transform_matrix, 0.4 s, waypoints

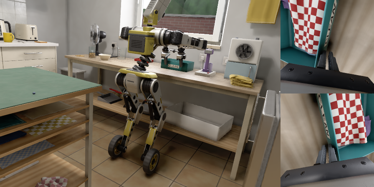R 550 -99 840, 30 0 -96, 96 0 30, 9. L 550 66 840, 29 0 -96, -96 0 -29, 9. Base. Camera -1423 -845 1121, 82 49 -28, 53 -84 8
right matrix: 0.001 0.955 0.296 0.550 1.000 0.001 -0.005 -0.099 -0.005 0.296 -0.955 0.840; gripper: 0.009
left matrix: 0.005 -0.957 0.291 0.550 -1.000 -0.004 0.003 0.066 -0.001 -0.291 -0.957 0.840; gripper: 0.009
base: 0.000 0.000 0.000

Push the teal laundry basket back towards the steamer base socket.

right matrix: 0.001 0.945 0.328 0.579 1.000 0.000 -0.003 -0.098 -0.003 0.328 -0.945 0.840; gripper: 0.010
left matrix: 0.004 -0.945 0.326 0.578 -1.000 -0.003 0.005 0.066 -0.004 -0.326 -0.945 0.840; gripper: 0.010
